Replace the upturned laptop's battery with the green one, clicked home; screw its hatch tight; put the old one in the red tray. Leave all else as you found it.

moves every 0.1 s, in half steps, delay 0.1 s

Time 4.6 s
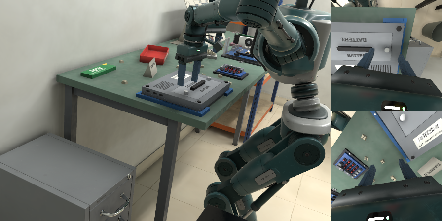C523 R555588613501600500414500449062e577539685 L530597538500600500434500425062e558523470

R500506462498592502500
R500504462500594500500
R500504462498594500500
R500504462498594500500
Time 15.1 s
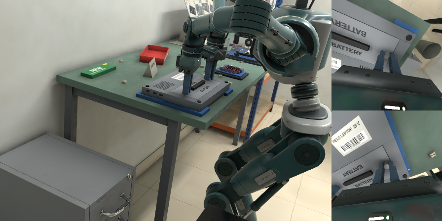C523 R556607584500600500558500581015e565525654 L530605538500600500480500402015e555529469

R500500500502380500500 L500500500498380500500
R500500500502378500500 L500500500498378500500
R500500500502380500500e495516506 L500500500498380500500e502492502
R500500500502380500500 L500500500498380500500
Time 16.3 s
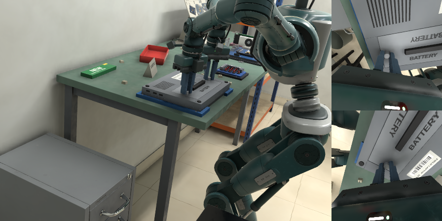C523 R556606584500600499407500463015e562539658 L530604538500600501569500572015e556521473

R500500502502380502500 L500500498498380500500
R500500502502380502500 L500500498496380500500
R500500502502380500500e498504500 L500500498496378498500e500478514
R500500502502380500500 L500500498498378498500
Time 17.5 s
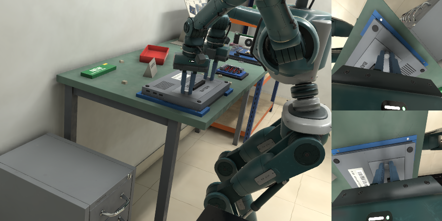C523 R556606584500600500592499462015e561546659 L530604538500600500400500497015e558507482

hold
R500500502502548500510 L500500500500548500510
R500500502500596500509 L500500500500596500509
R500500500500620500500 L500500500500620500500
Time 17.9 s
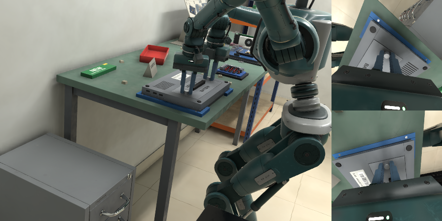C523 R556606584500600500583500444022e561546659 L530604538500600500402500518022e558508482

R500500500500622500500e502482500 L500500500500620500500
R500500500500620500500 L500500500502622500500
R500500500498622500500 L500500500502622500500
R500500498498620500500 L500500500502620502500
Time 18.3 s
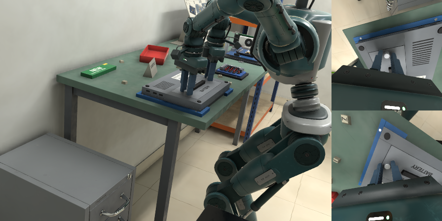C523 R556606584500600500500500400024e562543659 L530604537500600500459500591024e557515476

R500500500498622500500 L500500500502620502500e498526484
R500500500500620500500 L500500500500620500500
R500500500500618500500 L500500500500620500500
R500500500498620500500e503480494 L500500502502620500500
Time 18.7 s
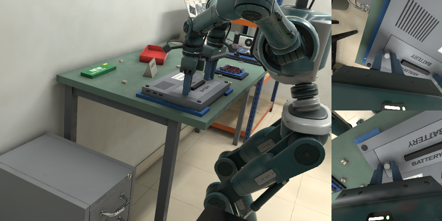C523 R556606584500600501431500427024e562541658 L530604537500600500533500594024e556519474

R500500500498620500500 L500500500502620500500
R500500498498620500500 L500500500502622500500e497522488
R500500498498620500500 L500500500502620500500
R500500500500622500500 L500500500502620500500
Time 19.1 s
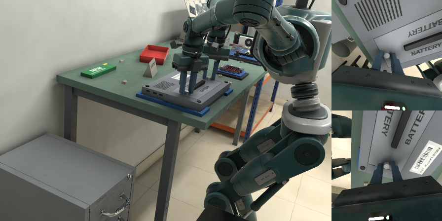C523 R556606584500600500400500504024e562537658 L530604538500600500593500536024e556522472

R500498500500620500500 L500500500502620502500
R500500500498620500500e505478494 L500500500502620500500e499516494
R500500500498620500500 L500500500500620500500
R500500500500620500500 L500500500500620500500
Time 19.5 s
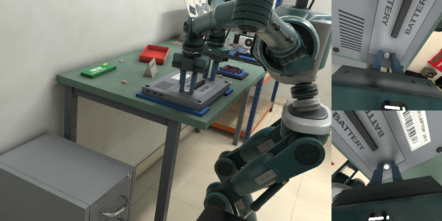C523 R556607584500600500439500579024e563534657 L530604538500600500588500453024e555525471

R500500500500620500500 L500500500502620500500
R500500500498620500500 L500500500502622500500e499516492
R500500500498620500500 L500500500502620500500
R500500500498620500500 L500500500502620500500
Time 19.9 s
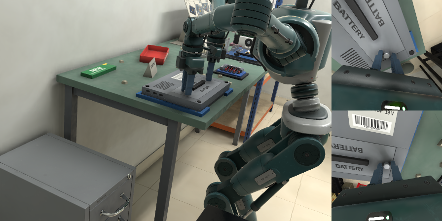C523 R556606584500600500519500598024e564530655 L530604538500600500522500402024e555528470

R502500500500620500500e509470487 L500500500502620500500
R502498498500620500500 L500500500502620502500
R500500500500612500500 L500500500500612502500
R500500500498572500500 L500500500500572500500
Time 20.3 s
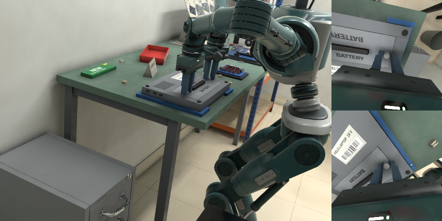C523 R556606584500600501587500549024e566524653 L530604537500600500441500419024e555530469

hold
R500500500 L500500500500504500500
R500500500500500500500
hold
hold
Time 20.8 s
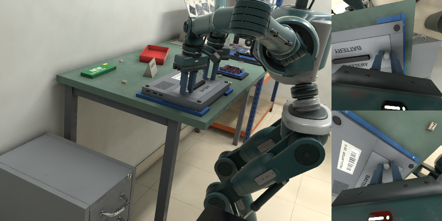C523 R556606584500600500596500529024e567522652 L530604537500600500425500434024e555530469

R498500500500452500485 L500500500500452500485e500502498
R498500500502404500500 L500500500500404500500
R500500500502382500500 L500500500498382500500
R500500500502380500500 L500500500498380500500e500492504
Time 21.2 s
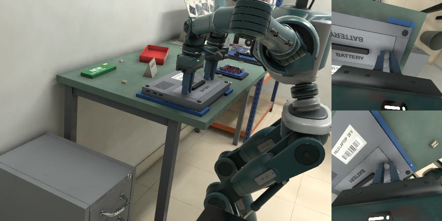C523 R556606584500600500575500566015e566524653 L530604537500600500459500409015e555530469

R500500500502378500500 L500500500498378498500
R500500500502380500500 L500500500500380500500
R500500500500382500500 L500500500498382500500
R500500500500380500500 L500500500498378500500e500492504
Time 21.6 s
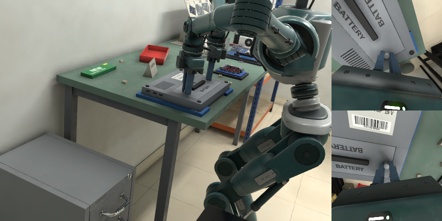C523 R556606584500600500499500600015e564530655 L530604538500600500542500409014e555528470

R500500502502378500500 L500500500498378500500
R500500502502380500500 L500500498498380500500
R500500502502380500500 L500500498498382498500
R500500502502380500500 L500500498498378498500
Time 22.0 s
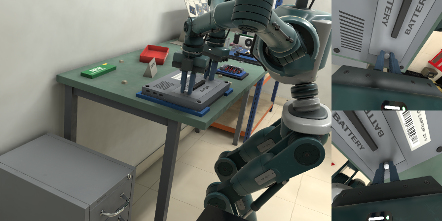C523 R556606584500600500423500564015e563534657 L530604538500600500596500473014e555525471

R500500502502380500500 L500500498498380500500e501490506
R500500502502378500500e498510500 L500500498498378500500
R500500502502380502500 L500500498498380498500
R500500502502380502500 L500500498498378498500
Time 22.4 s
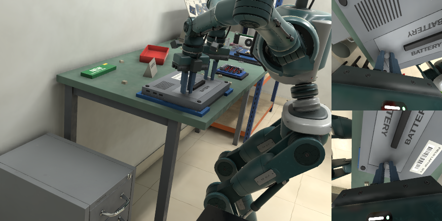C523 R556606584500600500402500483015e562538658 L530604538500600501583500556014e556523472

R500500502502382500500 L500500498498382498500
R500500502502382500500 L500500498498382500500e503482510
R500500502502378502500 L500500498498378500500
R500500502502378502500 L502500498496378498500
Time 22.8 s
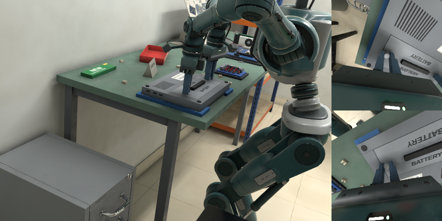C523 R556606584500600499448500415015e562541659 L530604538500600501512499599014e556519474

R500500502502380500500 L502500498496380498500
R500500502502380500500 L502500498498380498500e502478516
R500500502504380500500 L500500500498380500500
R500500502504380502500 L500500500498380498500
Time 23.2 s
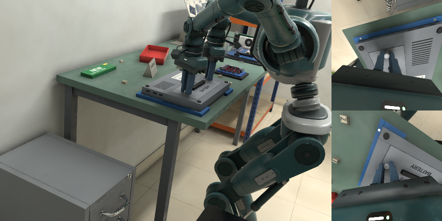C523 R556606584500600499531499405015e561544659 L530604538500600501433499574014e557514477

R500500502502380500500 L500500500498378498500
R500500502502388500500 L500500500498388498500e506474523
R500500502502428500500 L500500500498428500500
R500500502502470500500
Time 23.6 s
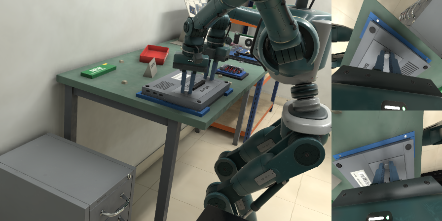C523 R556606584500600500590500457015e561546659 L530604538500600500400500502014e558508481

hold
L500500500500500500500
R500500502500510500510 L500500500500508500510
R500500502500550500500e502486502 L500500500500548500500
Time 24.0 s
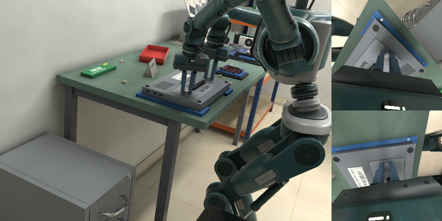C523 R556606584500600500593500463015e561547659 L530604538500600500400500497016e558507482

R500500500500592500500 L500500500500592500500
R500500500500614500500 L500500500502614500500
R500500500500620500500 L500500500502620500500
R500500500498620500500 L500500500502620500500
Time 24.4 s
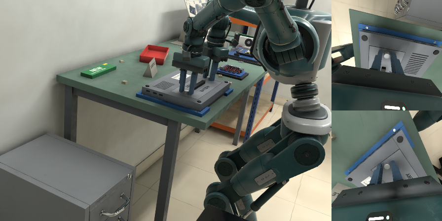C523 R556606584500600500551500414025e561544659 L530604538500600500418500558024e558511479

R500500498498620500500 L500500500500620500500
R500500500498620500500 L500500500500620502500e494528483
R500500500500620500500 L500500500502620502500
R500500500498620500500e502482496 L500502500502620500500
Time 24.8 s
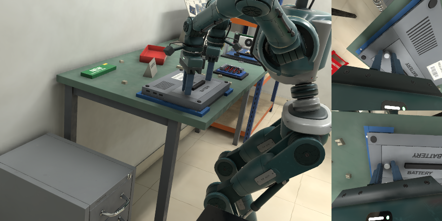C523 R556606584500600500469500405025e562543659 L530604538500600500490500600024e556517475

R500500500498622500500 L500502500502620500500
R500500500498620500500 L500500500502618500500
R500500500498620500500 L500500500502620500500
R500500500498620500500 L500500500502622500500
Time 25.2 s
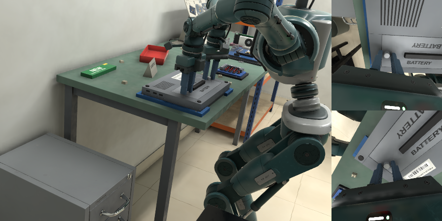C523 R556606584500600500407500463025e562539658 L530604537500600500569500572024e556521473

R500500500500618500500e503480494 L500500500502620500500e497518492
R500500500500622500500 L500500500500622500500
R500500498498622500500 L500500500502620502500
R500500500498620500500 L500500500502618502500e501516492
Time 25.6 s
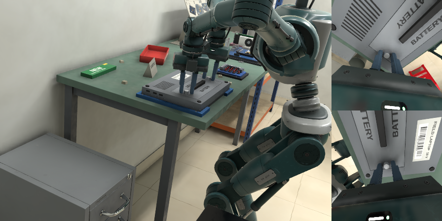C523 R556606584500600501411499546025e563536657 L530604537500600500600500494024e555524471

R502500500498618500500e505480494 L500500500502620500500
R500500500500618500500 L500500500500620500500
R500498500498618500500 L500500500500618500500
R500500500498622500500 L500500500500622500500e496516496
